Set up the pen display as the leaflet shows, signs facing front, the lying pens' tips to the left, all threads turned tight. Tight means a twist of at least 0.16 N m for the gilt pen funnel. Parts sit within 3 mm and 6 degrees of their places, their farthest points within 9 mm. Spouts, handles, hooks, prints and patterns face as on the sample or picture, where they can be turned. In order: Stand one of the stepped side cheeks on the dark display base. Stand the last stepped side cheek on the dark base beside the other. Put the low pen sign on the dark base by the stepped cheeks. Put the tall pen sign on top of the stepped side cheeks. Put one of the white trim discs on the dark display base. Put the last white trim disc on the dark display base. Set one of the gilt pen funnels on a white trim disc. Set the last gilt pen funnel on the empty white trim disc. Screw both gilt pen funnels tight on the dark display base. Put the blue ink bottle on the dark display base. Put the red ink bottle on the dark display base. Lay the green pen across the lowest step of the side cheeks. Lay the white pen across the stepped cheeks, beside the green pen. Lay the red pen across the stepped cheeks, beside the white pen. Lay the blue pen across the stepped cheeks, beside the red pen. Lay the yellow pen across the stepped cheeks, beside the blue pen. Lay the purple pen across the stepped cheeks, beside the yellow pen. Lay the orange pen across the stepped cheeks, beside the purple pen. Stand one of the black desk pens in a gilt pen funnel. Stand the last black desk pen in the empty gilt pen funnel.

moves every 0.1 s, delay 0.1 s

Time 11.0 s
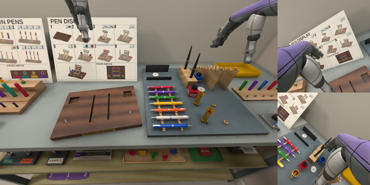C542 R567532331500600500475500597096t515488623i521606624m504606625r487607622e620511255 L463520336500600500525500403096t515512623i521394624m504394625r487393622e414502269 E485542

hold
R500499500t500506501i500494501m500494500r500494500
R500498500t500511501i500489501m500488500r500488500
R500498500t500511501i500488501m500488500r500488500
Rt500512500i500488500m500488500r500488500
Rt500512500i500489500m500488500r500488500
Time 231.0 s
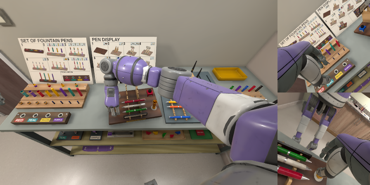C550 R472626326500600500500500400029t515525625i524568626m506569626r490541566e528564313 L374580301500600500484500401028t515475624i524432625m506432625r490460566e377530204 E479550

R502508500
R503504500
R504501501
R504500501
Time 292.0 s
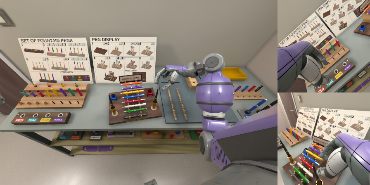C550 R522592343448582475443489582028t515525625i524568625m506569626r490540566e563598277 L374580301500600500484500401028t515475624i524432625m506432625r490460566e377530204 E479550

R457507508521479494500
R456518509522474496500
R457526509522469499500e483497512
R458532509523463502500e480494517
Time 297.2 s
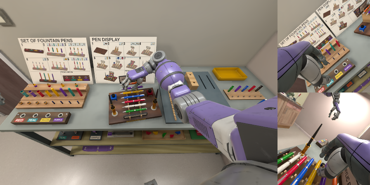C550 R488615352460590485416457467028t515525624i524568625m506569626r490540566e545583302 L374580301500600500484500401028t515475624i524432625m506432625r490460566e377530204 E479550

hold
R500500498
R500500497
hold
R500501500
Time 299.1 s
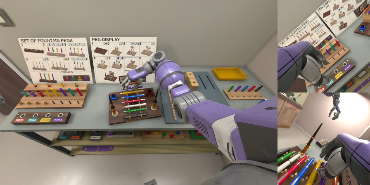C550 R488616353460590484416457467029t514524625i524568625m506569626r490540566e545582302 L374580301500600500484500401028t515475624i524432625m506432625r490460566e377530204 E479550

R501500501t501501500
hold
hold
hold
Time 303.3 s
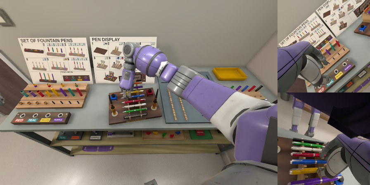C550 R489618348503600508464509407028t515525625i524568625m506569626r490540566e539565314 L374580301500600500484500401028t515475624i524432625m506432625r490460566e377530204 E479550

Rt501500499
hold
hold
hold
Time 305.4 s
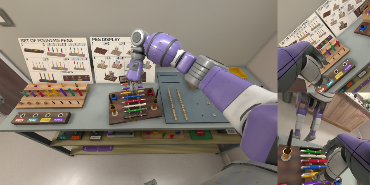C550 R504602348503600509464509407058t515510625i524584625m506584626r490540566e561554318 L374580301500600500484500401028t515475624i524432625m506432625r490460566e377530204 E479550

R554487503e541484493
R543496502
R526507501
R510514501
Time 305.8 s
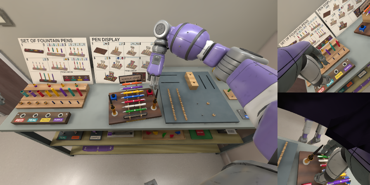C550 R525598350502600508464509407059t515510625i524584625m506584626r490540566e575550315 L374580301500600500484500401028t515475624i524432625m506432625r490460566e377530204 E479550

R502511501
hold
hold
hold
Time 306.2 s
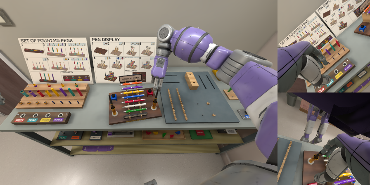C550 R526602350503600508464508407059t515510625i524584625m506584626r490540566e575551314 L374580301500600500484500401028t515475624i524432625m506432625r490460566e377530204 E479550

R505495501500502500500t500495500i500505500m500505500
R513489503500505500500t500492500i500508500m500508500
R528481506500510500500
R541477508500514500500
R548476510500517500500
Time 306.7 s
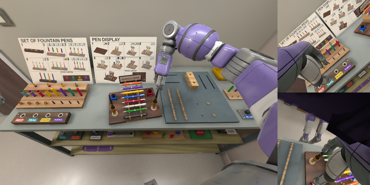C550 R535596351504600508455509411074t515502625i524591626m506591626r490540566e582548311 L374580301500600500484500401028t515475624i524432625m506432625r490460566e377530204 E479550

R547479510500518500500
R537486508500514500500
R524493505500509500500
R511498502
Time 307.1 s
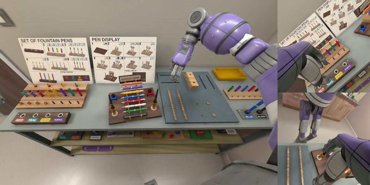C550 R552588355505600507436508423075t515502625i524592625m506592626r490540566e590544307 L374580301500600500484500401028t515475624i524432625m506432625r490460566e377530204 E479550

hold
hold
hold
hold
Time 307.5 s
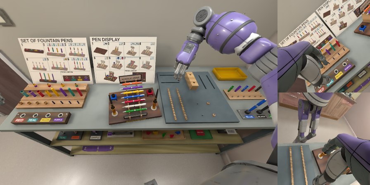C550 R554588355505600507435508425075t515502625i524592625m506592626r490540566e591544307 L374580301500600500484500401028t515475624i524432625m506432625r490460566e377530204 E479550

hold
hold
hold
hold
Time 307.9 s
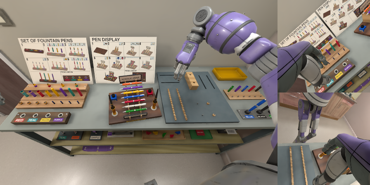C550 R554588355505600507435509424075t515502625i524592625m506592626r490540566e591544307 L374580301500600500484500401028t515475624i524432625m506432625r490460566e377530204 E479550

hold
hold
hold
hold
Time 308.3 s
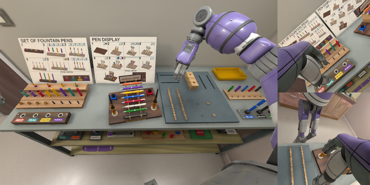C550 R554588355505600507435509424075t515502625i524592625m506592626r490540566e591544307 L374580301500600500484500401028t515475624i524432625m506432625r490460566e377530204 E479550

done
